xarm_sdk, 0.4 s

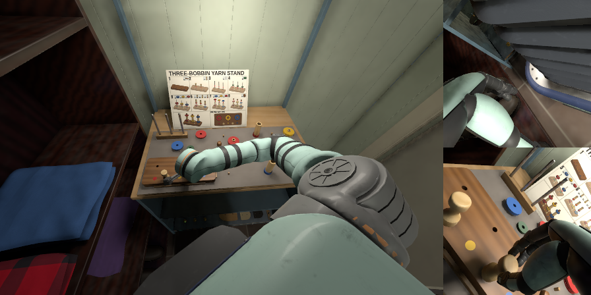R 396 -140 914, 0 0 -100, 94 -33 0, 20, tips 13 22 105, 18 57 106, 3 53 104. L 39 247 466, -25 13 -96, -85 44 28, 81, tips 13 10 103, 18 -89 104, 3 -90 105. Base. Head -36 48. Camera 86 -46 1435, 50 -39 -77, -58 -81 4
right.set_servo_cartesian([396.3, -139.9, 914.2, -180.0, 0.1, 70.9])
right.set_gripper_position(215)
right.move_thumb(13.2, 22.0, 104.6)
right.move_index(17.8, 56.9, 105.5)
right.move_middle(3.1, 53.1, 104.3)
left.set_servo_cartesian([39.2, 246.7, 466.3, 163.6, -0.1, -117.5])
left.set_gripper_position(850)
left.move_thumb(12.7, 10.4, 103.3)
left.move_index(17.8, -89.0, 104.3)
left.move_middle(3.4, -89.5, 105.2)
base.move(0.0, 0.0, 0.0)
head.move(-35.6, 47.9)

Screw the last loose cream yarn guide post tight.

right.set_servo_cartesian([396.0, -140.1, 913.3, -179.9, -0.4, 108.7])
right.set_gripper_position(290)
right.move_thumb(13.2, 18.5, 104.6)
right.move_index(17.7, 60.4, 105.5)
right.move_middle(3.1, 57.5, 104.3)
left.move_thumb(12.7, 10.3, 103.3)
base.move(0.0, -0.1, 0.0)
